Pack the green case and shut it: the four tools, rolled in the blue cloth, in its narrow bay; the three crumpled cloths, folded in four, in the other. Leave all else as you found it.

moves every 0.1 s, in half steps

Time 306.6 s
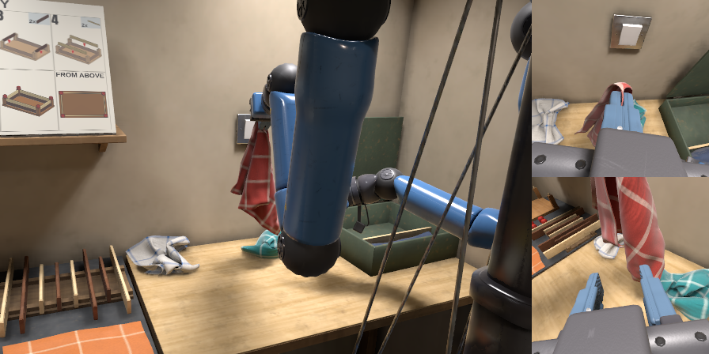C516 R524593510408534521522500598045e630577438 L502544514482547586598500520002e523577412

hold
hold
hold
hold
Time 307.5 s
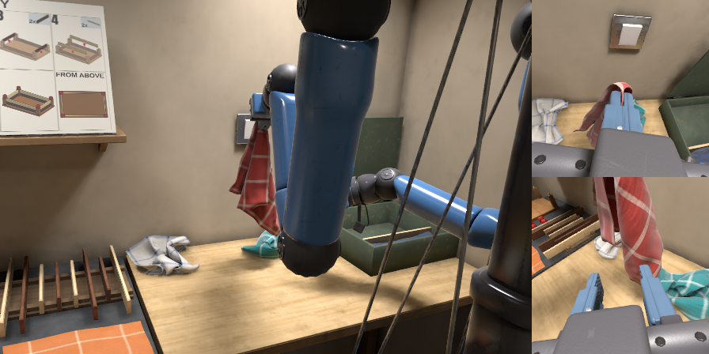C516 R524593510408534521522500598045e630577438 L502544514482547586598500520002e523577412

R487490501503494510491
R480490503504490512500
R474488500502488516487
R470490501502486516500
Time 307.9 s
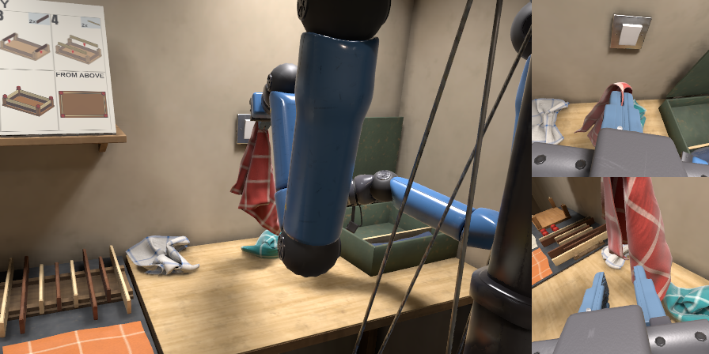C516 R519591510404525514515500599032e627577441 L502544514482547586598500520002e523577412

R467492502502486516497
R466498504
R466502504500498504500
R469504503
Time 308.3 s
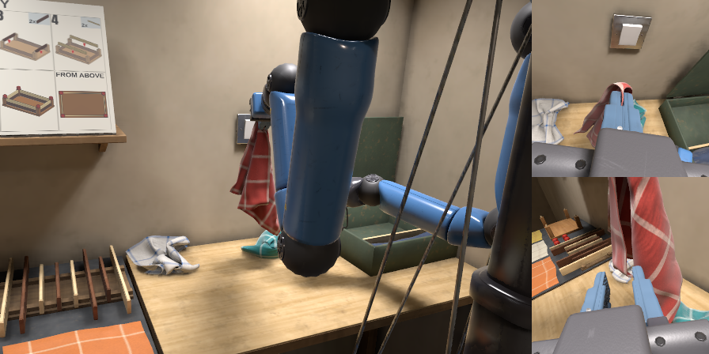C516 R512590511402517508509500600029e623578446 L502544514482547586598500520002e523577412

R475504503
R480504503
R480504501501500498497
R478504502
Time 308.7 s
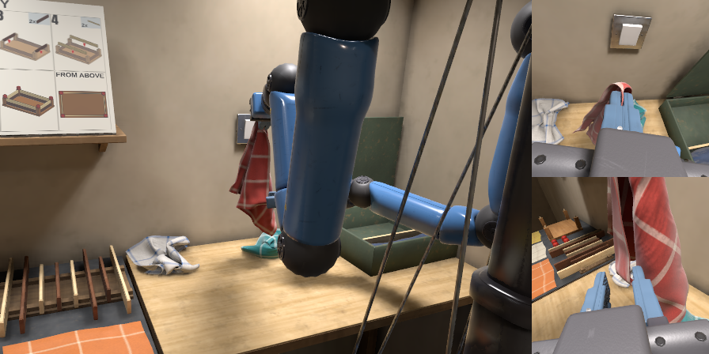C516 R507591511402517508508500600029e620578449 L502544514482547586598500520002e523577412

R477504504
R480504503
R481502503
R487502501
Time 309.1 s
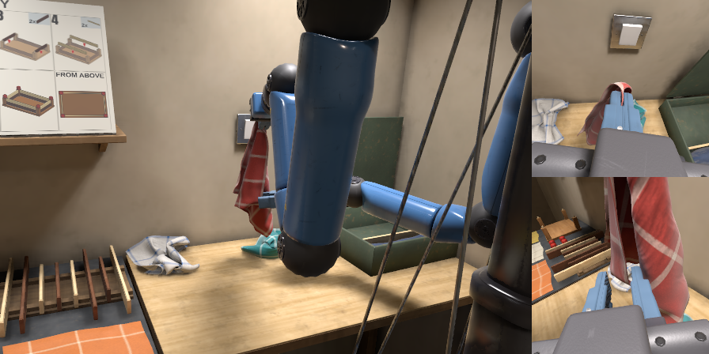C516 R502592512402517508509500600026e617578452 L502544514482547586598500520002e523577412

R494500500
hold
hold
hold
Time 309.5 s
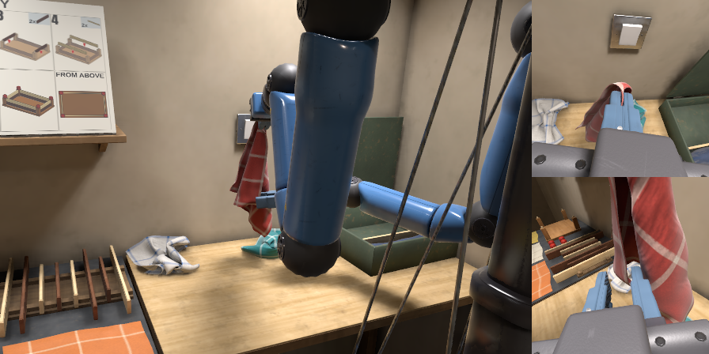C516 R501592512402517508509500600026e616578453 L502544514482547586598500520002e523577412

hold
hold
hold
hold
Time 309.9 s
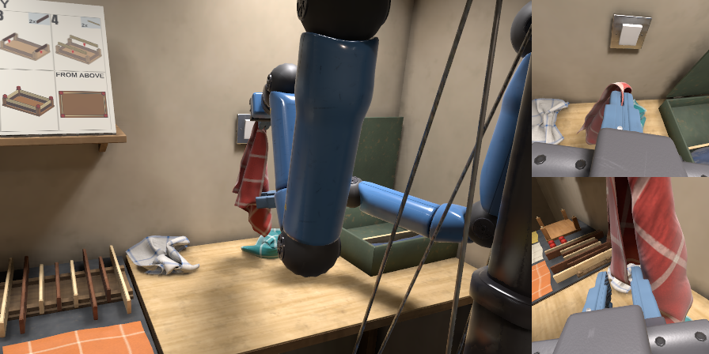C516 R501592512402518508509500600026e616578452 L502544514482547586598500520002e523577412

hold
hold
hold
R490504498500492500500
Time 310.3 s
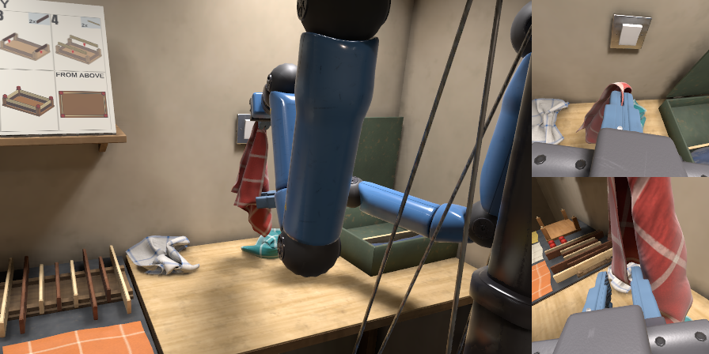C516 R501592512402518508508500600026e616578452 L502544514482547586598500520002e523577412

R481508494500484500497
R476508495500482500500
R479506494500484500500
R489502496500490500500
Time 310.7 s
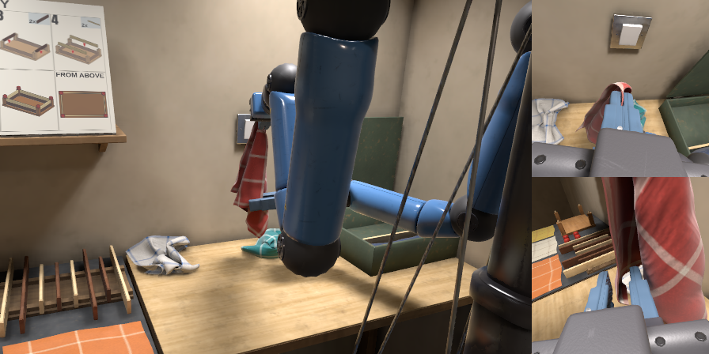C516 R496594511402517495495500600023e611577458 L502544514482547586598500520002e523577412

R498500499
hold
hold
R500500500
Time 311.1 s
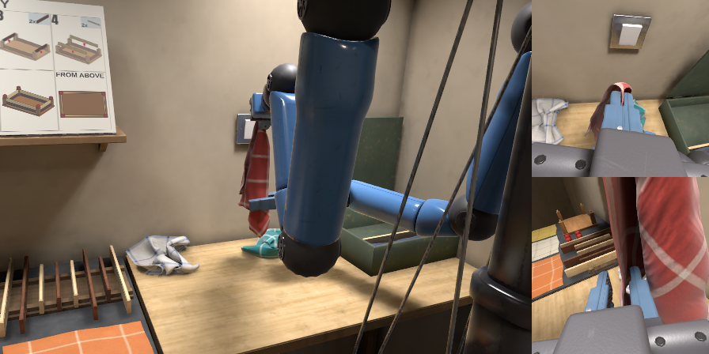C516 R496594511402517495495500600023e610576458 L502544514482547586598500520002e523577412

hold
hold
hold
hold
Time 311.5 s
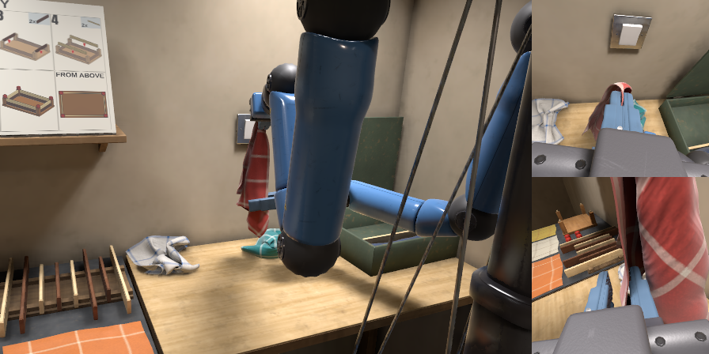C516 R496594511402517495495500600023e610576458 L502544514482547586598500520002e523577412

hold
hold
hold
hold
hold
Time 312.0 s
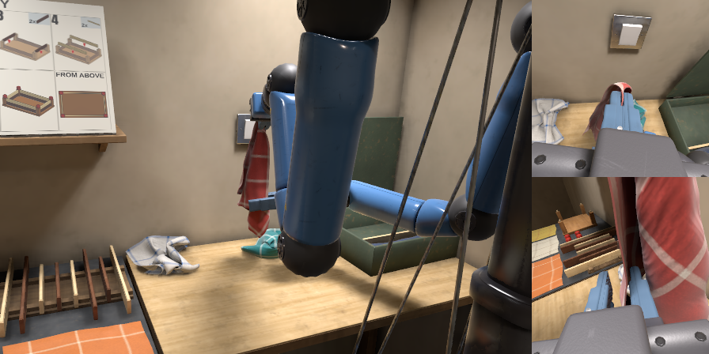C516 R496594511402517495495500600023e610576458 L502544514482547586598500520002e523577412

hold
hold
hold
hold
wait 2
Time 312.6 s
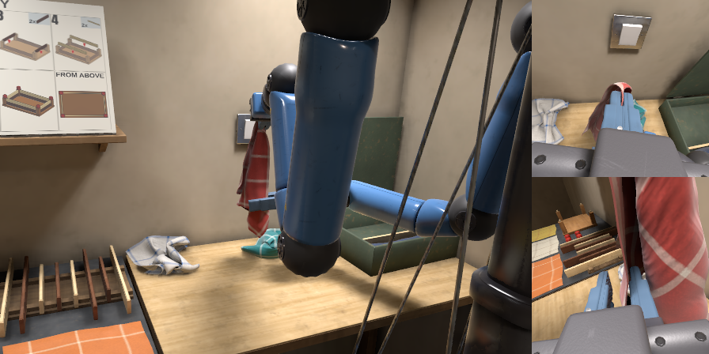C516 R496594511402517495495500600023e610576458 L502544514482547586598500520002e523577412

R515496500500500500497
R528494500500500500477
R521496502
R506498500
